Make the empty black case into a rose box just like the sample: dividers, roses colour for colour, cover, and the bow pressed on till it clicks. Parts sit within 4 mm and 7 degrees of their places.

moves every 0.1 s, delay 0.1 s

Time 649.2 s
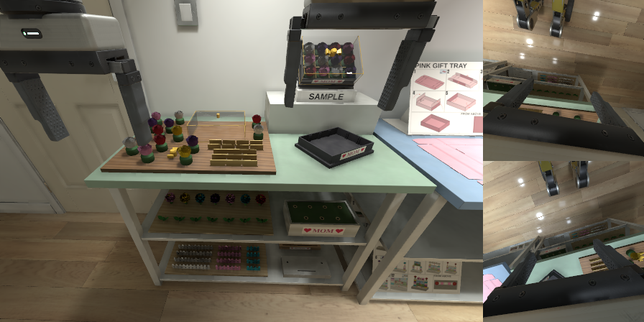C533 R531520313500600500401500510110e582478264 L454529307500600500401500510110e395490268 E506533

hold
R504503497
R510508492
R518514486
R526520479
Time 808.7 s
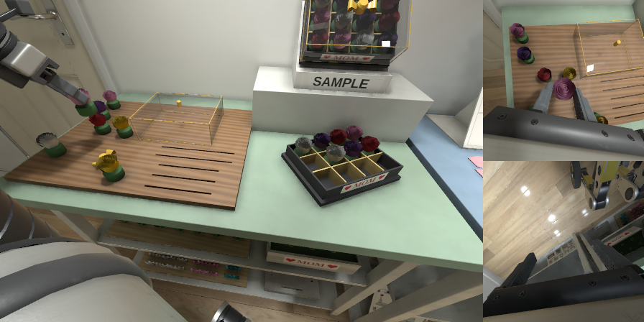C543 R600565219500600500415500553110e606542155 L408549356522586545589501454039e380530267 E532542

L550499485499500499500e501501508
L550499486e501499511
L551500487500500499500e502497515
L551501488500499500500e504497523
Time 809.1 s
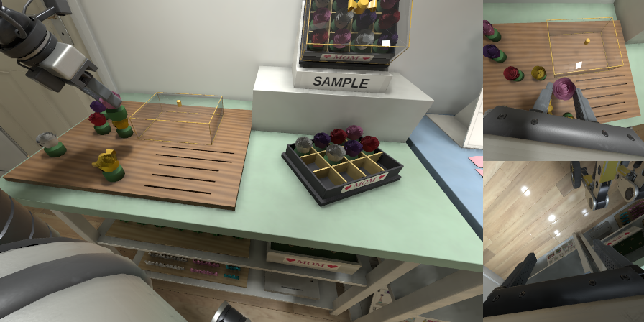C543 R600565219500600500415500553110e606542155 L431548350523586545589500454039e380529270 E532542

L550501489e507496530
L550501489e510498536
L551502490
L551502491
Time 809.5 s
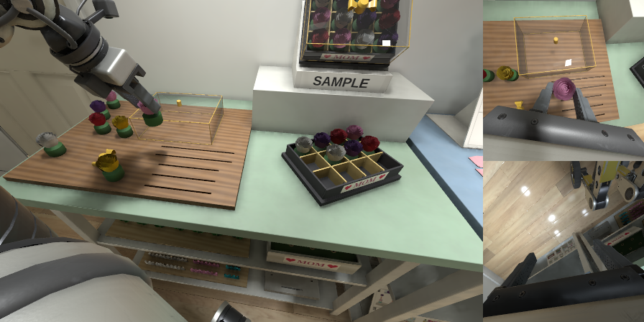C543 R600565219500600500415500553110e606542155 L453549345522587545589501455039e383528282 E532542

L551503491500499499500
L551503491
L551503492
L551503492
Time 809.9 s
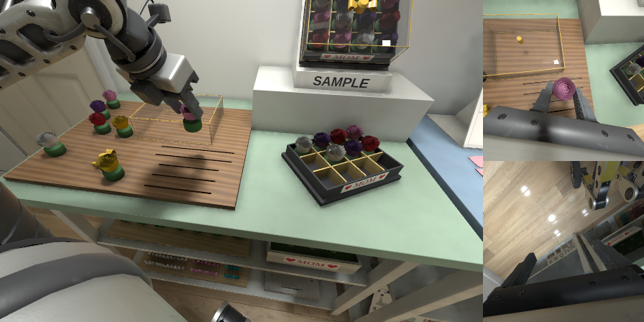C543 R600565219500600500415500553110e606542155 L476550341522586545590500456039e395529305 E532542

Re500500500 L551503491e552501545
L551503491500499500500e556498538
L551503491
L551503491e555494524
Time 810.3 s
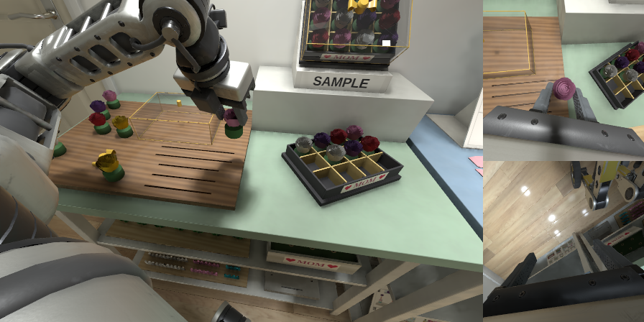C543 R600565219500600500415500553110e606542155 L498551337522587545590500457039e417530325 E532542

L551503491e552487517
L551503491e551482511
L550503491500499499500e550485507
L549502492e551491503
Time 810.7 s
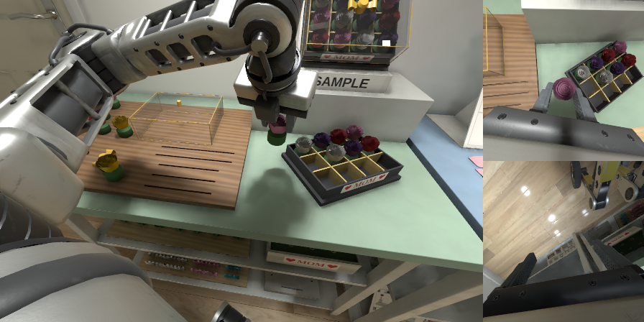C543 R600565219500600500415500553110e606542155 L521553334521586546590500457039e441525333 E532542

L543502493
L535502494
L525501496
L516501497
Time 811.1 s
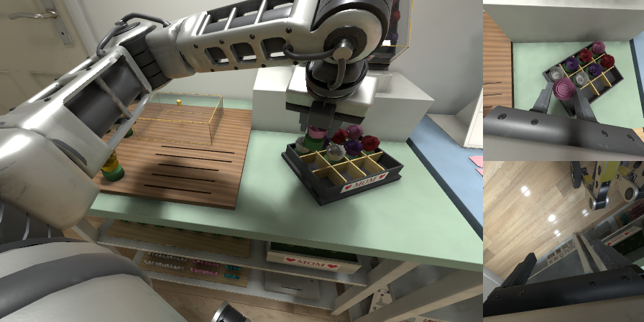C543 R600565219500600500415500553110e606542155 L538553331521586546591500458039e461522334 E532542

L507501498
hold
L500500500
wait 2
L500509500500500501500
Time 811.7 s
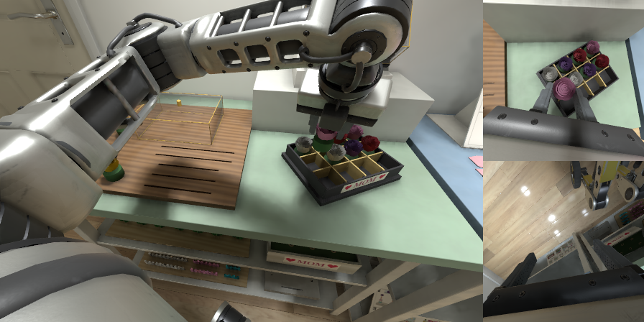C543 R600565219500600500415500553110e606542155 L541554330522586546591500458039e465522333 E532542

L499517500
L500521500
L500521500
L500519500
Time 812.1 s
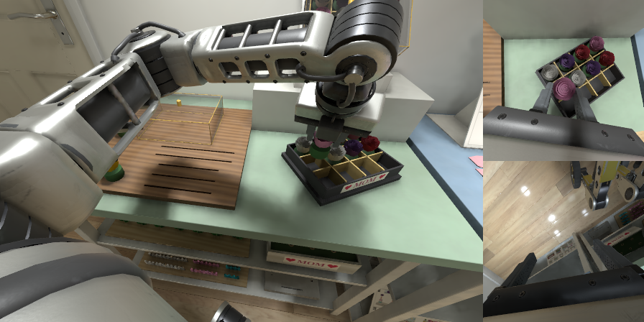C543 R600565219500600500415500553110e606542155 L541560330521587546591500458039e465525334 E532542

L499516500
L499514500
L500513500
L500512500
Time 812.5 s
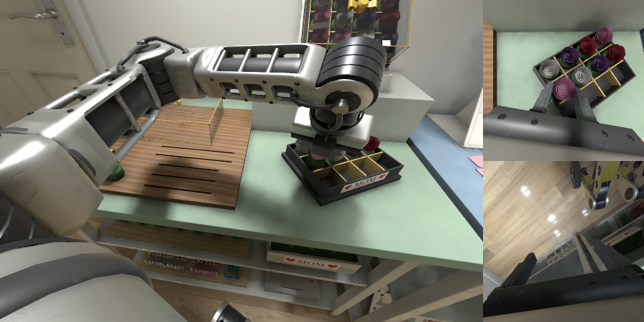C543 R600565219500600500415500553110e606542155 L541567330521587546591500458039e464529334 E532542

L500511500
L500506500
hold
hold
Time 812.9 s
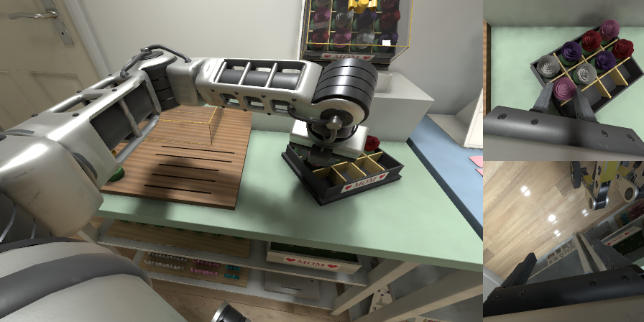C543 R600565219500600500415500553110e606542155 L541572330521586546591500458039e464531334 E532542

L500501500499500500515
L500499500
L500490500500500500500
L499480500
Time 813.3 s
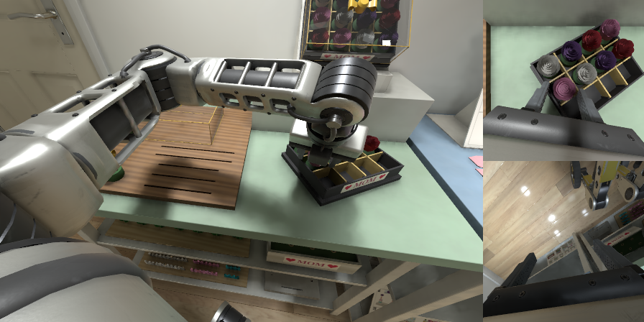C543 R600565219500600500415500553110e606542155 L541571330521587545591500458054e464531334 E532542

L494472501
L486468503500499500500
L472469506500498500500
L459474508500498500500e459483500
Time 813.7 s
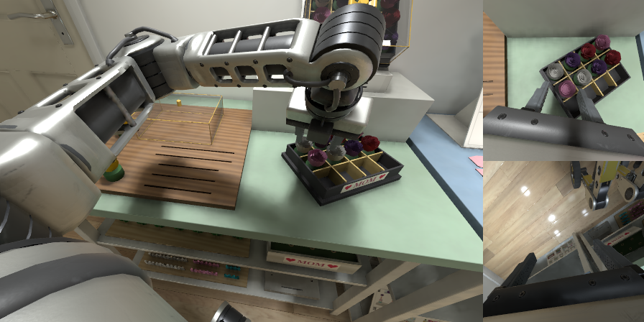C543 R600565219500600500415500553110e606542155 L536558331521587546591500458054e461526334 E532542

L452480510500497500500e452485497
L451484510500496500500e452492494
L450489512500496500500
L449493515500496501500
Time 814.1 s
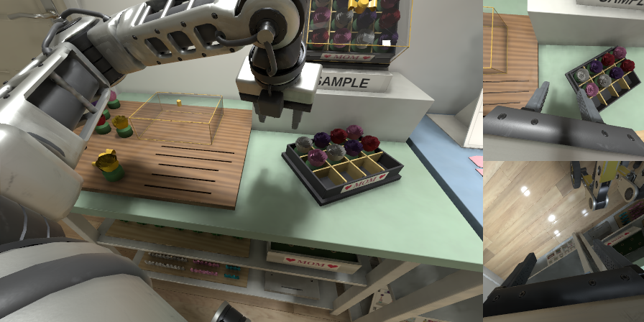C543 R600565219500600500415500553110e606542155 L515550335519586547593500463054e442521333 E532542

L449497517499495501500
L450499518499495500500
L450500519500496500500
L450501520500496501503
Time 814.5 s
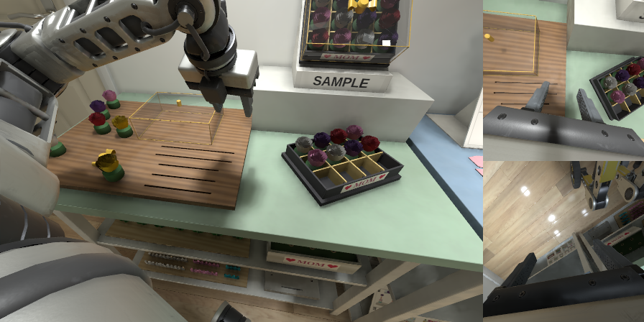C543 R600565219500600500415500553110e606542155 L493549343516587547595499469054e419524325 E532542

L451503521500496501500
L451505521500496500500
L451505521500496500500
L452505522500495500500
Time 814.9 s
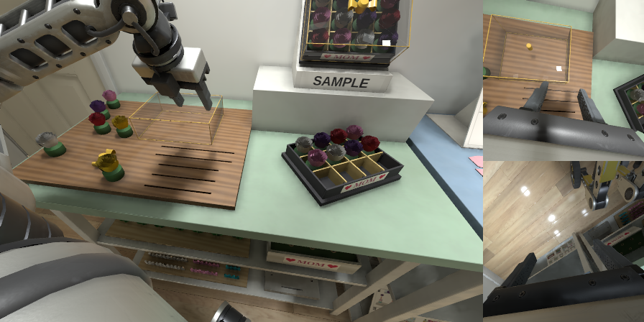C543 R600565219500600500415500553110e606542155 L471550352513587548597500475057e400528311 E532542

L452506523501495500500
L451507522501496501500
L452507522500496501500
L452506522500496500500e488504479
